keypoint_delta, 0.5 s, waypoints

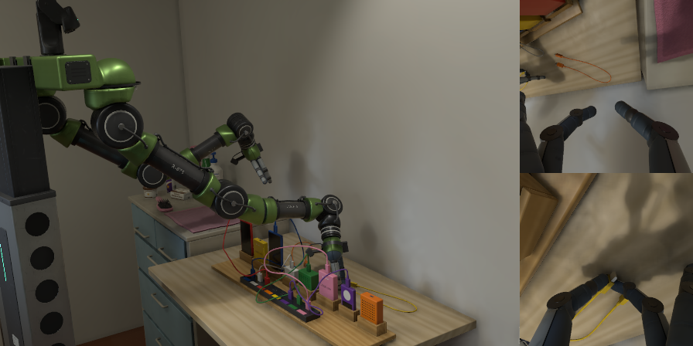R 206 732 1589, 14 98 -10, 16 8 98, 46, tips 0 -6 143, 12 102 130, -12 12 146. L -5 491 2004, 39 92 -5, -13 11 99, 66, tips 0 21 145, 12 -103 128, -12 -21 146. Base. Camera 748, -1 23 97, 100 5 0

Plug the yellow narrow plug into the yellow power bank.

R503489503506501515502498488t500503501i500501498m500491497 L500500500499500500499500500t500500500i500500500m500500500 B500500500
